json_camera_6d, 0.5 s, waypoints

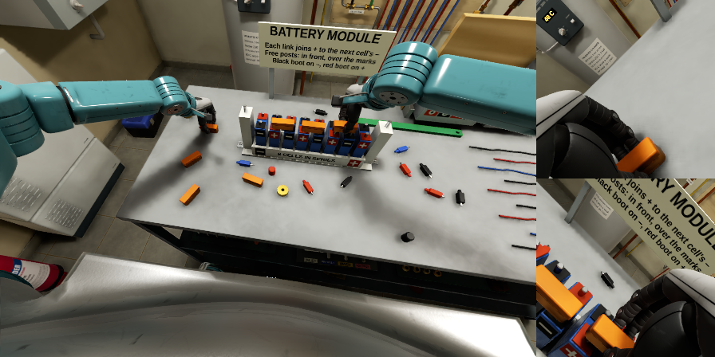R 201 -140 534, 1 53 85, 11 -84 53, 14, tips 16 30 124, 24 60 125, 7 59 125. L -203 -179 712, 0 52 85, -16 84 -51, 19, tips 15 -29 125, 24 -63 125, 7 -62 125. Base. Camera 539, 0 -51 -86
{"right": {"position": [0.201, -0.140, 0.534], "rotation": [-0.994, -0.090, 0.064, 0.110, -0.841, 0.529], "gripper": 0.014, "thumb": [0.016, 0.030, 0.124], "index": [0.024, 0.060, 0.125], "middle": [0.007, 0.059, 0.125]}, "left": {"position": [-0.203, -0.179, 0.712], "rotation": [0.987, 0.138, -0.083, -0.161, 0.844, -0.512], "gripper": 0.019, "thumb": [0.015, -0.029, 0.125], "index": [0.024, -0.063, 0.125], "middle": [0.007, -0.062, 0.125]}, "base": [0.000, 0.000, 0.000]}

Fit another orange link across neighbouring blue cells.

{"right": {"position": [0.201, -0.130, 0.550], "rotation": [-0.993, -0.098, 0.069, 0.119, -0.841, 0.528], "gripper": 0.000, "thumb": [0.016, 0.054, 0.115], "index": [0.023, 0.052, 0.122], "middle": [0.006, 0.046, 0.118]}, "left": {"position": [-0.203, -0.190, 0.693], "rotation": [0.987, 0.138, -0.083, -0.161, 0.844, -0.512], "gripper": 0.000, "thumb": [0.018, -0.056, 0.115], "index": [0.022, -0.050, 0.121], "middle": [0.006, -0.051, 0.120]}, "base": [0.000, 0.000, 0.000]}
